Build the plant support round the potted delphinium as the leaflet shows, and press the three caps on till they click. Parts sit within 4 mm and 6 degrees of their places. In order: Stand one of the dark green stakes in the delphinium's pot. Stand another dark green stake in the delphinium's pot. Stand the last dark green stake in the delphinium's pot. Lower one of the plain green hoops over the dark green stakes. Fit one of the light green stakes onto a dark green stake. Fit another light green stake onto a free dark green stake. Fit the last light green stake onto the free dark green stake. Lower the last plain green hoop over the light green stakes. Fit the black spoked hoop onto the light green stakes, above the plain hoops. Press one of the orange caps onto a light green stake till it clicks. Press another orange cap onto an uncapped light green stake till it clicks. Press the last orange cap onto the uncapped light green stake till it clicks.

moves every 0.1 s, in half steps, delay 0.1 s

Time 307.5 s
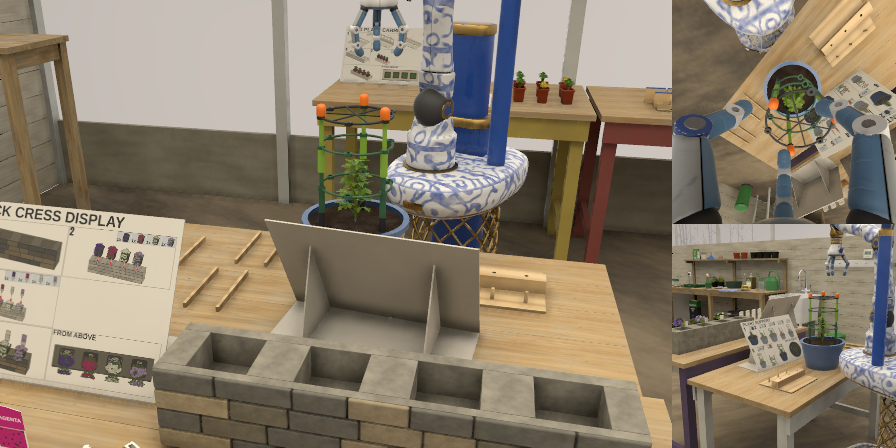C523 R524555648501600500500500400080t500452647i542524647m459524647e567520711

hold
hold
hold
hold
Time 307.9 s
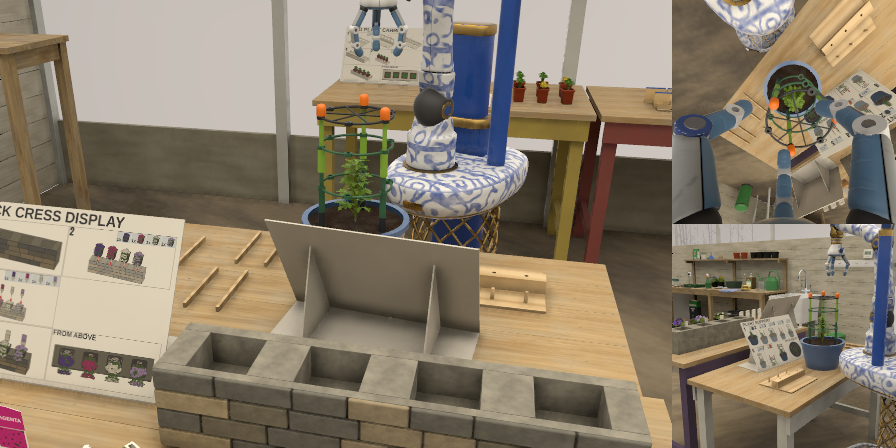C523 R524556648501600500500500400080t500452647i542524647m459524647e567520711

hold
hold
hold
hold
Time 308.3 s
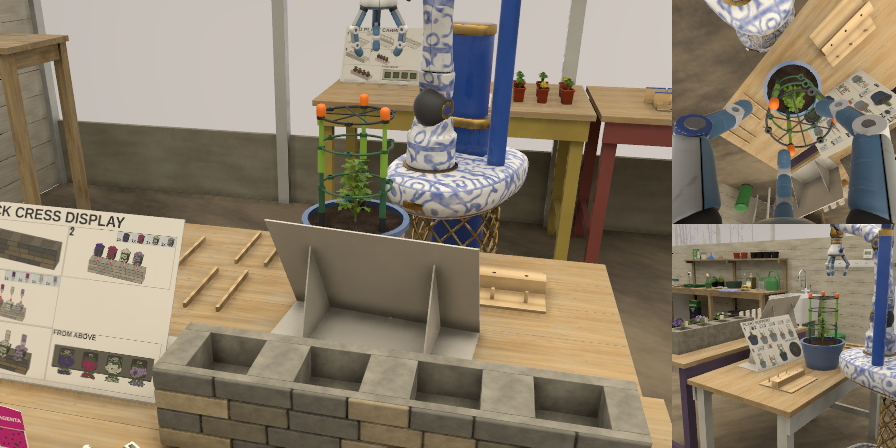C523 R524556648501600500500500400080t500452647i542524647m459524647e567520711

done
